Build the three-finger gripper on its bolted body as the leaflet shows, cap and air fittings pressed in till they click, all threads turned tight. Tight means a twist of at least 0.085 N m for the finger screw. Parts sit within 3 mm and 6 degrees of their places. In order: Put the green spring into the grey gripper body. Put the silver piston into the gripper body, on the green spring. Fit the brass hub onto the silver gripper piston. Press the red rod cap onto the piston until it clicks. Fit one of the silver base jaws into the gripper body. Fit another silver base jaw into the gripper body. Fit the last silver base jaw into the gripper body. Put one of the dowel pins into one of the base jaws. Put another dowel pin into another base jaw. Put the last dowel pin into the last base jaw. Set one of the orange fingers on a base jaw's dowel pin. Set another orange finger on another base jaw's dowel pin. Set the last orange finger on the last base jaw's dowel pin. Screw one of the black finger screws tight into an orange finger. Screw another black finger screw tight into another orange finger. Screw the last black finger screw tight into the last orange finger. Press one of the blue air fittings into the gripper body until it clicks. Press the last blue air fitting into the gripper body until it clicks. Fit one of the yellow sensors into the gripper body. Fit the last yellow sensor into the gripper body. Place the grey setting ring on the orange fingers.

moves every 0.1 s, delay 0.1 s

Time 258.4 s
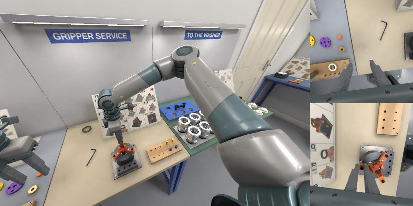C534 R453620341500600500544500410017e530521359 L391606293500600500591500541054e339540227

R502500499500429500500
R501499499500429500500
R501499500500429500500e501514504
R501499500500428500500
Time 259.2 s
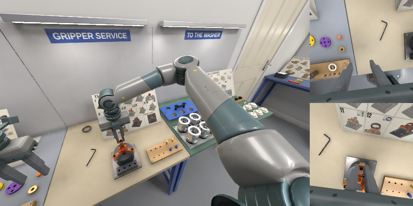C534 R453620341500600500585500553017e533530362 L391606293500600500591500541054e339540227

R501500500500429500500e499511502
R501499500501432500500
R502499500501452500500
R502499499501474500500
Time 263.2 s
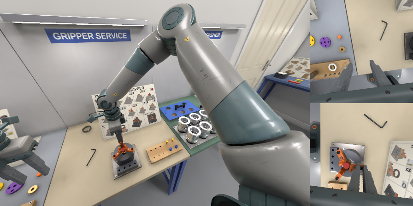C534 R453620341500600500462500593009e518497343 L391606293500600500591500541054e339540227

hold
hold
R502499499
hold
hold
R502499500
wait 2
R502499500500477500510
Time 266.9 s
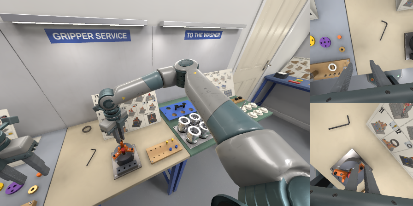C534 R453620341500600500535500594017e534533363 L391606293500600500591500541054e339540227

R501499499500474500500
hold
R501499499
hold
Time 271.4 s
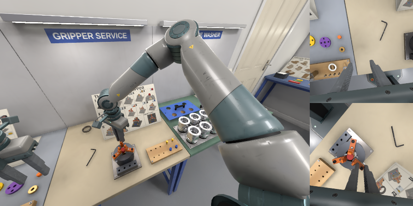C534 R453620341500600500409500542016e523504349 L391606293500600500591500541054e339540227

R501499499500428500500
R501500499500429500500
R501499500500429500500e507521511
R502499500500429500500
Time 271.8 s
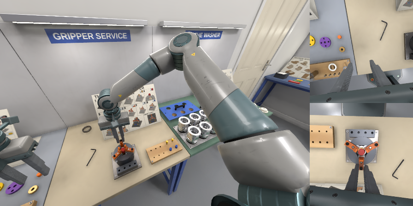C534 R453620341500600500408500460016e527511355 L391606293500600500591500541054e339540227

R502499500500429500500
R501499499500429500500e506519509
R501500499500428500500
R501499500500428500500
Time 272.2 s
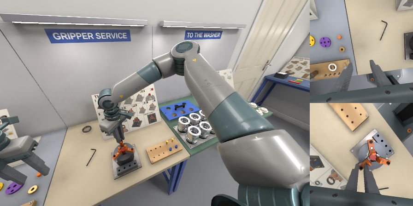C534 R453620341500600500468500405016e529517358 L391606293500600500591500541054e339540227

R501500499500428500500e504516506
R501499500500429500500
R501499499500429500500
R501499499500429500500e503515505
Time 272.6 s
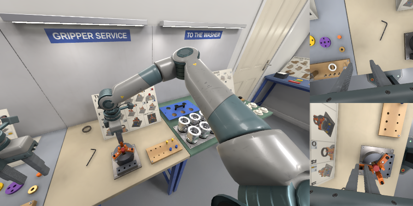C534 R453620341500600500549500413016e531522360 L391606293500600500591500541054e339540227

R502499499500429500500
R502500500500428500500
R501499500500428500500e502513504
R501499499500429499500
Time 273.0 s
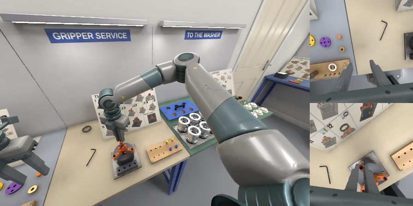C534 R453620341500600500598500478016e533527361 L391606293500600500591500541054e339540227

R501499500500429500500
R501499499500429500500e499510502
R502500500500428500500
R501499500501428500500
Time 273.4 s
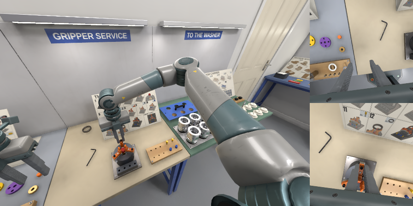C534 R453620341500600500582500557016e533531363 L391606293500600500591500541054e339540227

R501499499501429500500
R501499499500433500500e501509502
R501499499500452500500
R502499500500474500500
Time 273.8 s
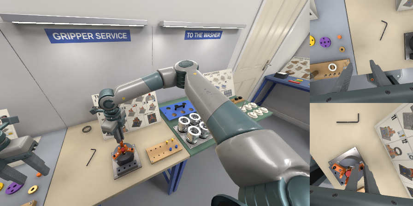C534 R453620341500600500514500599016e534534363 L391606293500600500591500541054e339540227

hold
hold
hold
R501499499500523500484
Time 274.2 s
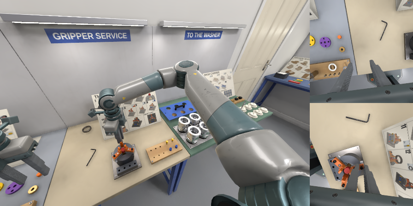C534 R453620341500600500500500600016e534534363 L391606293500600500591500541054e339540227

R501499499500546500500
R501499499500565500500e497493498
R501499499500570500500
R501499499500571500500
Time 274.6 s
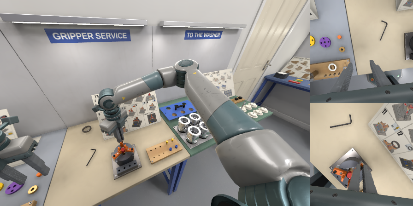C534 R453620341500600500549500587008e534533363 L391606293500600500591500541054e339540227

R501499500500571500500e498492498
R501499500500571501500
R501499500500571501500e497489497
R501499499500571501500
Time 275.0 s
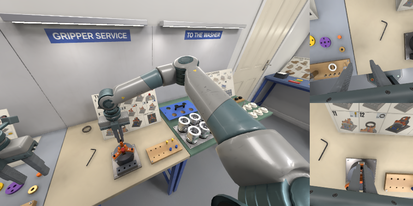C534 R453620341500600500598500522008e533530362 L391606293500600500591500541054e339540227

R501499499500571500500
R501499499500571500500e496489496
R501499499500571500500
R501499499500571500500
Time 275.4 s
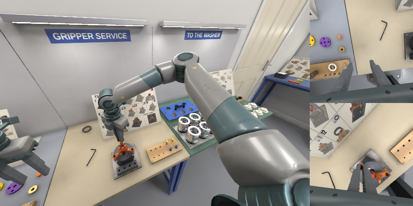C534 R453620341500600500582500443008e532526361 L391606293500600500591500541054e339540227

R501499499500571501500e496487495
R502499500500572501500
R502499500501572500500
R502499500500571500500
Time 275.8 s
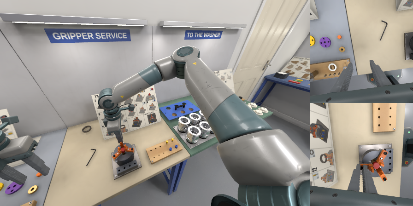C534 R453620341500600500513500401008e531521359 L391606293500600500591500541054e339540227

R501499499500571500500e492485493
R501499499500571500500
R501499499501571500500
R501499499501571500500
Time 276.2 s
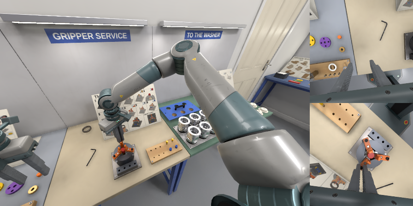C534 R453620341500600500435500424008e529516357 L391606293500600500591500541054e339540227

R501499500501571500500e491482490
R501499500500571500500
R501499500500571500500
R502499500500571500500e488480486
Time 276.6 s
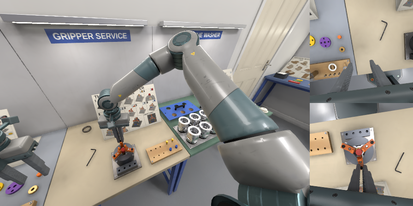C534 R453620341500600500400500497008e526510354 L391606293500600500591500541054e339540227

R502499499501571500500
R501499499501571500500
R501499499500567500500
R501499500500548500500
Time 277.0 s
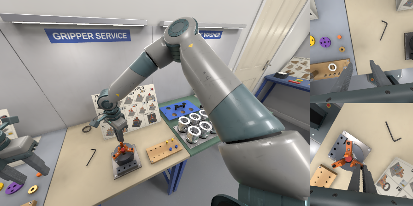C534 R453620341500600500430500572008e522502349 L391606293500600500591500541054e339540227

hold
hold
hold
hold
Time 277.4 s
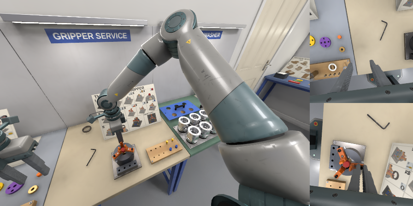C534 R453620341500600500456500590008e520499345 L391606293500600500591500541054e339540227

hold
R501499499500476500510
R501499499500451500508
R502499499500431500500
R502500500500426500500
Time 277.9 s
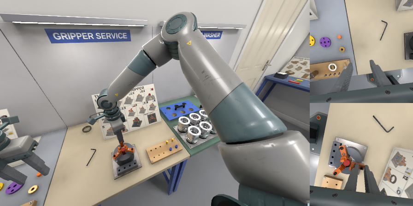C534 R453620341500600500438500578016e521501347 L391606293500600500591500541054e339540227

R502499500500425500500
R501499499500424500500e511524515
R501499499500424500500
R501499499500424500500
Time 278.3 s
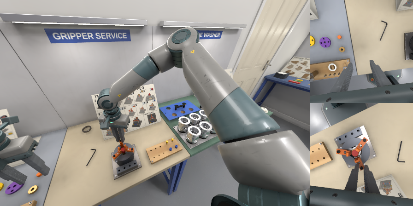C534 R453620341500600500400500502016e526509353 L391606293500600500591500541054e339540227

R502500500500424500500e508521511
R502500500500424500500
R501499500500425500500
R501499499500426500500
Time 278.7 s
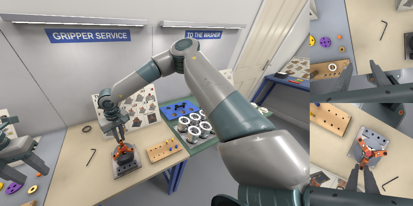C534 R453620341500600501436501424016e529516357 L391606293500600500591500541054e339540227

R501499500500427500500e504517507
R501500499500429500500
R501499499500447500500
R501500499500470500500
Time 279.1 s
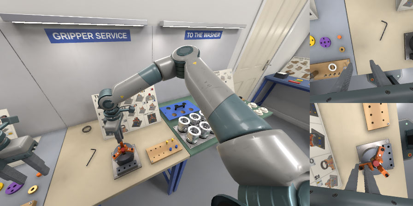C534 R453620341500600501516501401016e531521359 L391606293500600500591500541054e339540227

hold
hold
hold
R502499499500523500484
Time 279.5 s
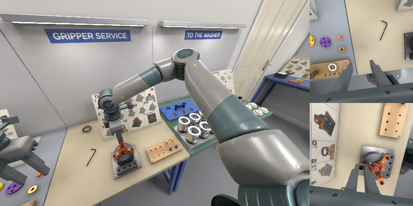C534 R453620341500600501541501409016e531523360 L391606293500600500591500541054e339540227

R502499499500545500500e495491496
R501499500500563500500
R501499500500567500500
R501499500500568501500e495486494
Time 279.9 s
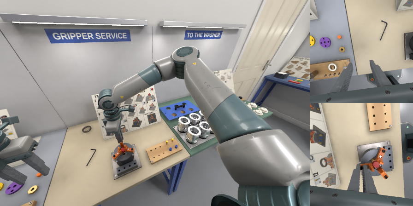C534 R453620341500600500503500400009e530521359 L391606293500600500591500541054e339540227

R501499499500568501500
R501499499500568501500
R501499499500569500500
R501499499500569500500e491483490
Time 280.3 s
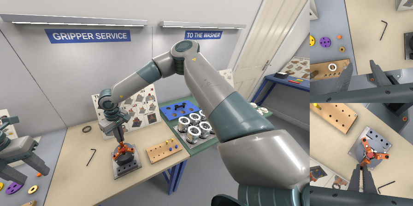C534 R453620341500600500430500428009e529516357 L391606293500600500591500541054e339540227

R501499499500569500500
R501499499500568500500
R501499500500568500500
R501499500501568500500
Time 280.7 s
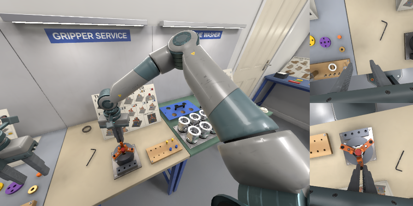C534 R453620341500600500400500501009e526509353 L391606293500600500591500541054e339540227

R501499500501569500500
R501499499501569500500e485478483
R502499499500565500500
R502499499500546500500
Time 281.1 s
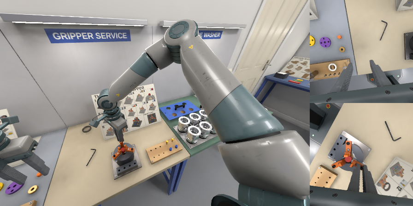C534 R453620341500600500431500573009e522503349 L391606293500600500591500541054e339540227

hold
R501499500500508500500
hold
hold
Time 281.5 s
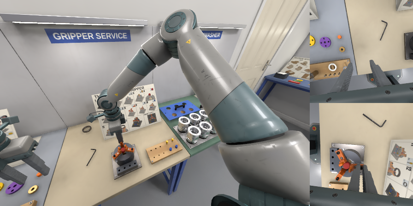C534 R453620341500600500465500594009e520499345 L391606293500600500591500541054e339540227

hold
R501499499501476500510
R501499499500452500507
R502499499500432500500
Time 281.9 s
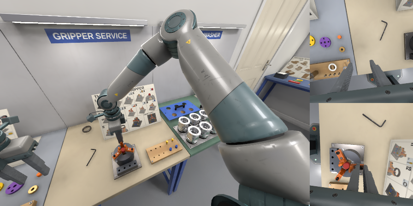C534 R453620341500600500461500592019e520499346 L391606293500600500591500541054e339540227

R502499501500427500500
R502499500500426501500e512524516
R501499500500426500500
R501499499500426500500
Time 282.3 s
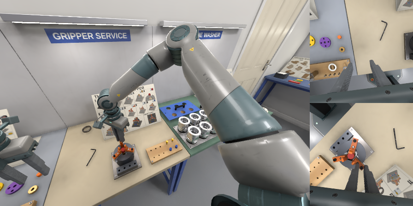C534 R453620341500600500406500535016e525507352 L391606293500600500591500541054e339540227

R501499499500426500500
R501500500500426500500e508522512
R501500500500426500500
R501499499500426500500
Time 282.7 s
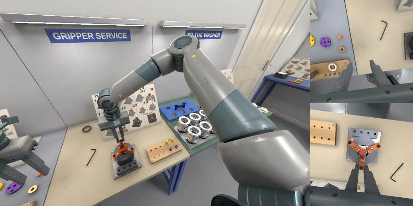C534 R453620341500600500413500451016e528514356 L391606293500600500591500541054e339540227

R502499499500426500500e506518508
R502499500500426500500
R501500500500430500500
R501500499500450500500
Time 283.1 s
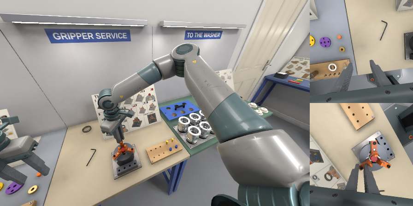C534 R453620341500600501481501402016e530520359 L391606293500600500591500541054e339540227

hold
hold
hold
hold
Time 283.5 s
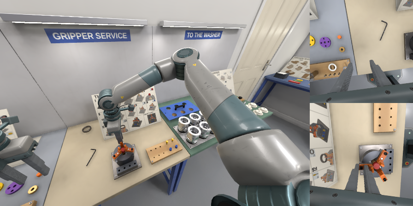C534 R453620341500600501524501403016e531523360 L391606293500600500591500541054e339540227

R501499500500500500484
hold
hold
hold
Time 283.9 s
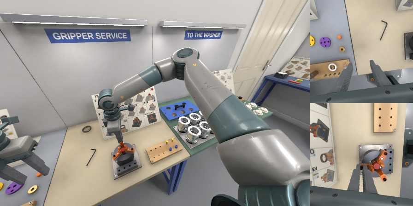C534 R453620341500600501524501403009e531523360 L391606293500600500591500541054e339540227

R502499499500504500500
R502499499500523500500e498494498
R501499499500546500500
R501499499500563501500
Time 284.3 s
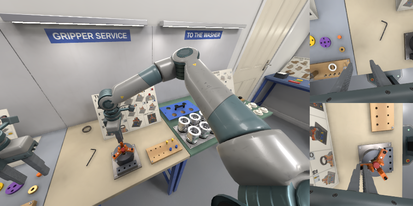C534 R453620341500600500511500401009e531523360 L391606293500600500591500541054e339540227

R501499499500567501500e495486494
R501499499500558501500
R501499499500547500500
R501499499500539500500
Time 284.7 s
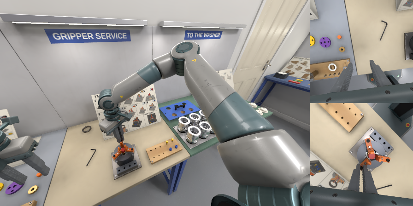C534 R453620341500600500443500418009e529518358 L391606293500600500591500541054e339540227

R501499499500536500500
R501499499500535500500
R501499499500532500500
R501499500500523500500
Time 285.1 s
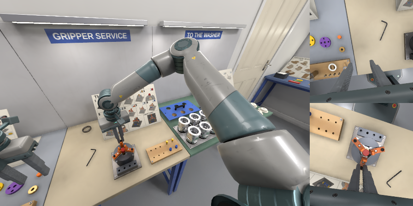C534 R453620341500600500414500449009e528515356 L391606293500600500591500541054e339540227

hold
hold
hold
hold
R501499499500511501500e498497498
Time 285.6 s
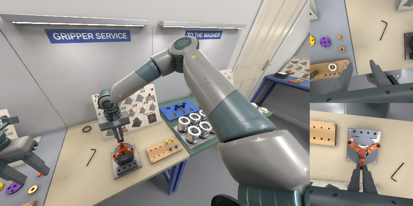C534 R453620341501600500407500462009e528514356 L391606293500600500591500541054e339540227

R501499499500522501500
R501499499500531501500
R501499499500534500500
R501499500500534500500
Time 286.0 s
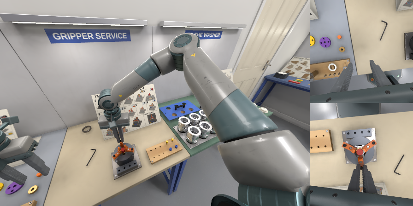C534 R453620341500600500401500486009e527512355 L391606293500600500591500541054e339540227

R501499500500535500500
R501499500500534500500
R501499499500534500500e492489492
R501499499500534500500
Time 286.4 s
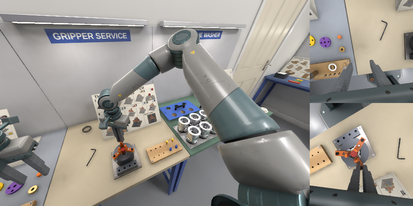C534 R453620341500600500403500526009e526509353 L391606293500600500591500541054e339540227

R501499499500535500500
R501499500501534500500
R501499500501534500500
R501499500500534500500
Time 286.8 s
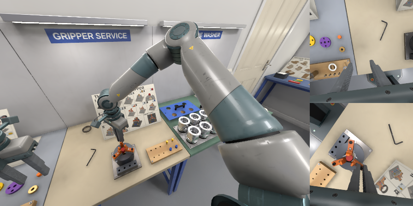C534 R453620341500600500421500561009e523505350 L391606293500600500591500541054e339540227

R501499500500532500500
R501499500500523500500
hold
hold
